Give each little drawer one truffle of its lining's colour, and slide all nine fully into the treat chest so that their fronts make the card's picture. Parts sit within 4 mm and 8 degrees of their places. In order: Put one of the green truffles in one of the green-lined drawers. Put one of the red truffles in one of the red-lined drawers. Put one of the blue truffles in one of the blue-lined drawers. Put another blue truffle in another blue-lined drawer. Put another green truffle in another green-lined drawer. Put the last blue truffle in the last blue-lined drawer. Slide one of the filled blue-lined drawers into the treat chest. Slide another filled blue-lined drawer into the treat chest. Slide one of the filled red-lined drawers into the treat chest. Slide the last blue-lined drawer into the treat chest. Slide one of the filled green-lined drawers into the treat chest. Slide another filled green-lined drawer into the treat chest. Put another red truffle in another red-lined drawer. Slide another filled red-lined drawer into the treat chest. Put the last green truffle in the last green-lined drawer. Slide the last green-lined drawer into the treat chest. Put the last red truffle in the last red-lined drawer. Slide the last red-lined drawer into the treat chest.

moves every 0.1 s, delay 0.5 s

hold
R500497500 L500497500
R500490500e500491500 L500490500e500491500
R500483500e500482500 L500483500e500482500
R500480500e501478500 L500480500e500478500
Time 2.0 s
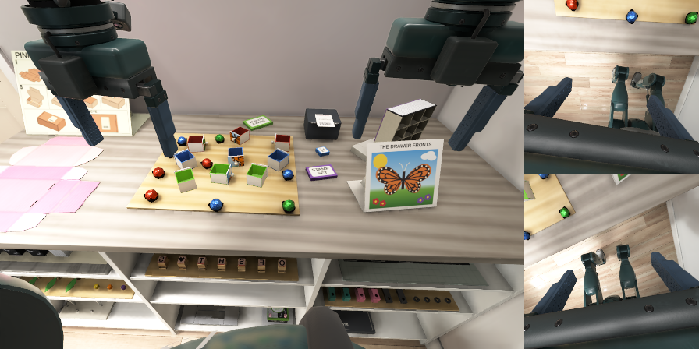C542 R546542314500600500597500476110e603502268 L453548317499600500597501477110e389496278 E513541

R500484500e501482500 L500484500e500482500
R500490500e500489500 L500490500e500489500
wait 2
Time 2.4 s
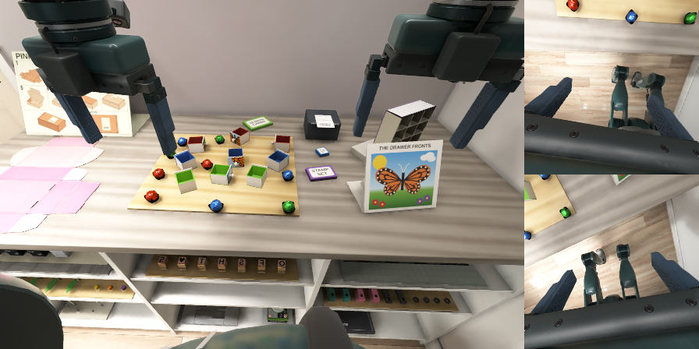C542 R546541314500600500597500476110e603501267 L453547317499600500597501477110e389496277 E513541

hold
B500501496
B499505488
B497510477
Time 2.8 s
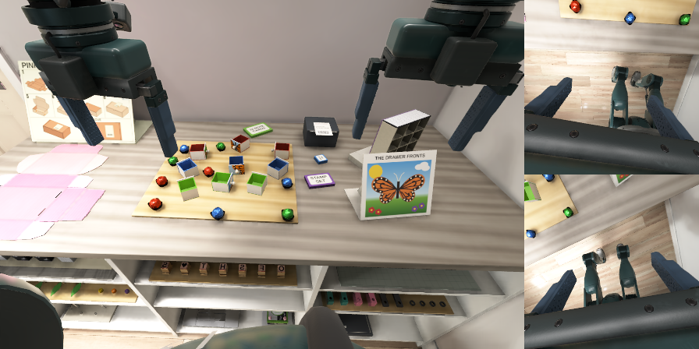C542 R546542314500600500597500476110e603501267 L453548317499600500597501477110e389496278 E513541

B496515466
B496519455
B495522445
B495526437
B494529430
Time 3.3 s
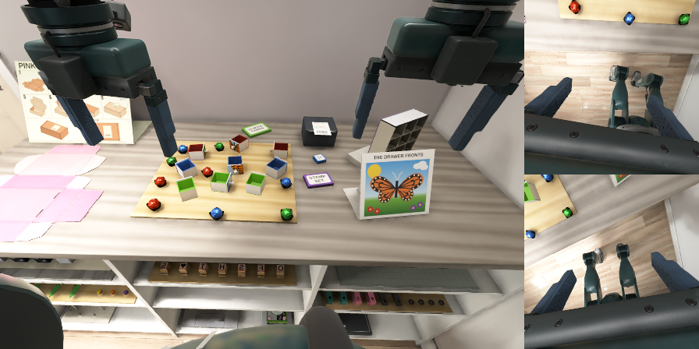C542 R546542314500600500597500476110e603501266 L453548317499600500597501477110e389496278 E513541

B494532425
B493533421
B494534418
B494534417
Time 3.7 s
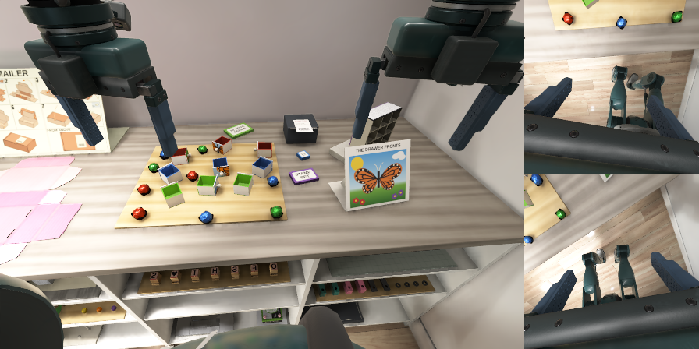C542 R546542314500600500597500476110e603501265 L453548317499600499597501477110e389496280 E513541

B494534418
B493533421
B494532424
B494529430
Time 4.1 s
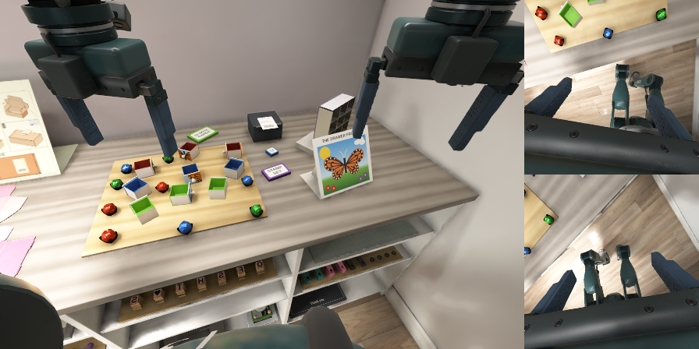C542 R546542314500600500597500476110e603501264 L453548317499600499597501477110e389496281 E513541

B495526437
B495522445
B496519454
B497515464
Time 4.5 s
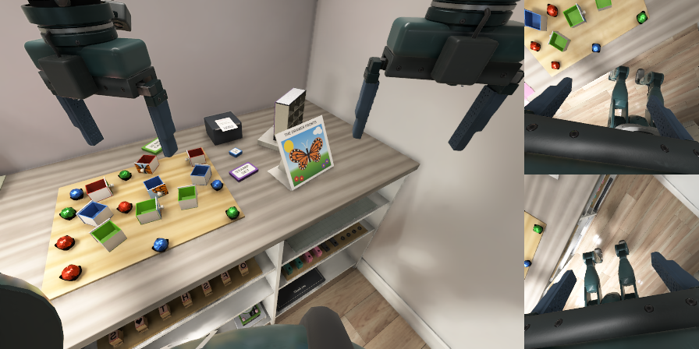C542 R546542314500600500597500476110e603501265 L453548317499600499597501477110e389496280 E513541

B498510475
B498505486
hold
hold
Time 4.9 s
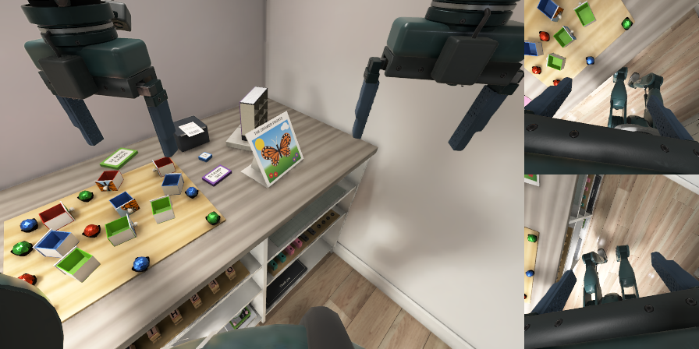C542 R546542314500600500597500476110e603501266 L453548317499600499597501477110e389496279 E513541

hold
hold
hold
E502500
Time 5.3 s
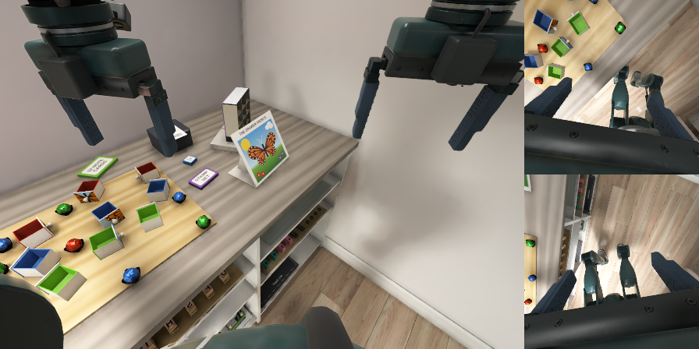C542 R546542314500600500597500476110e603501267 L453548317499600499597501477110e389496277 E513541

E518500
E547499
E582498
E610497
E624497
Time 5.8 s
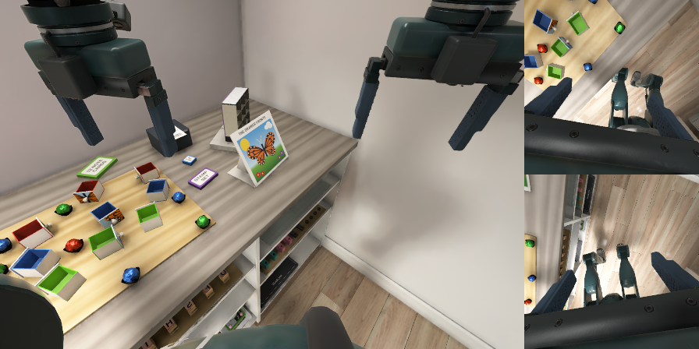C542 R546542314500600500597500476110e603501267 L453548317499600500597501477110e389496277 E513541

E620497
E599498
E564499
hold
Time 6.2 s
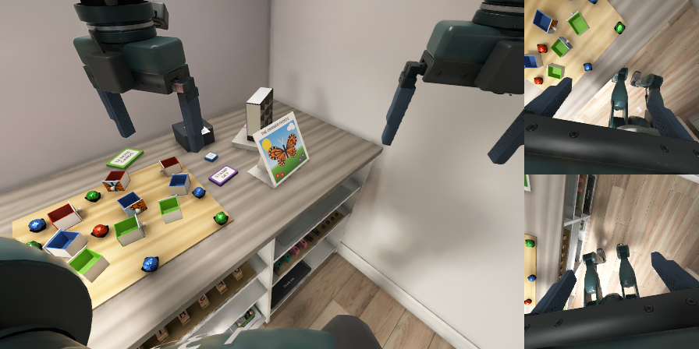C541 R567542299500600500587500451110e609502238 L478548326499600500588501452110e406496305 E529541

hold
hold
hold
hold
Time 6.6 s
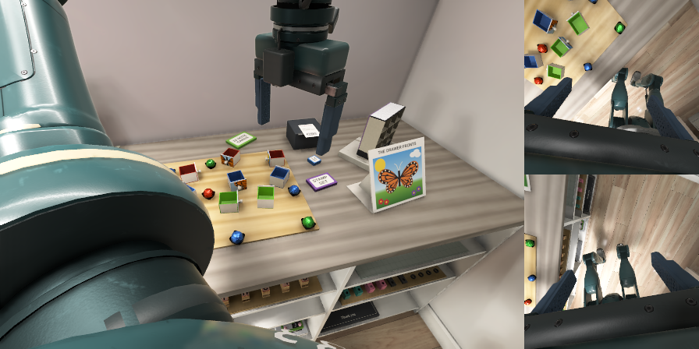C541 R589542265500600500560500420110e604502193 L518548326499600500561501421110e444496336 E552540

hold
hold
L500500499
L501500498498497499500
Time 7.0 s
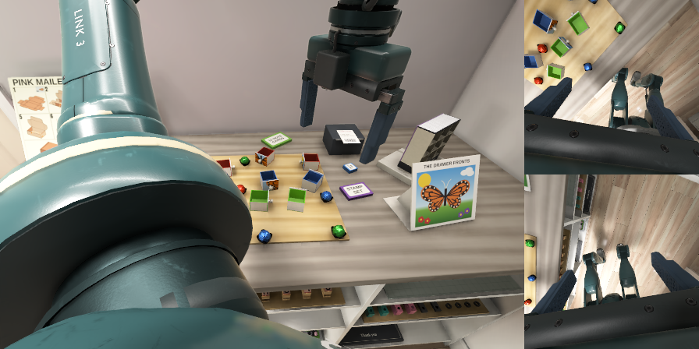C541 R591542258500600500554500416110e601502185 L525548324499600500555501416110e452496339 E557540

L502500495496494498500
L503500492493491496500e494501499
L504500489490488495500e492501498
L506499486487485494500e490503498
L508497484485482494500e489504499
L511494483482478493500e488505499
L513490482478475493500e486506498
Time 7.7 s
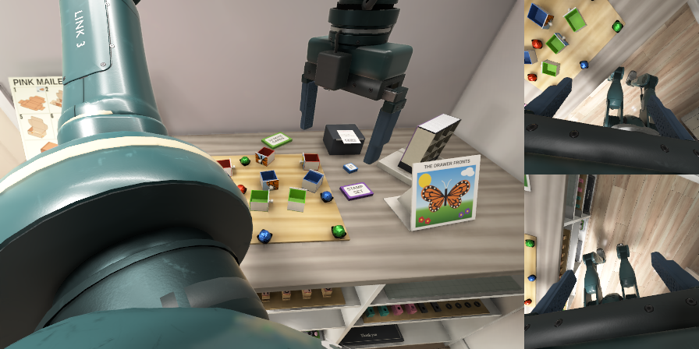C541 R591542258500600500554500416110e600502185 L526548322503600493563492422110e451497339 E557540

L515486481475472493500e485507498
L518481482471469494500e484508498
L520475485467466495500e483510499
L522470489462464496500e482513499
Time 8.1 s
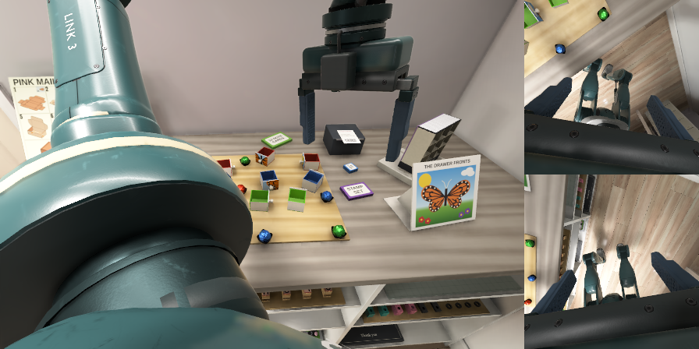C541 R591542258500600500554500416110e601502185 L529547316515596476577474442110e447498339 E557540

L523464495458463497500e482514499
L524459503453463499500e483515499
L523456513448463501500e484516500
L521456524443464502500e484518500
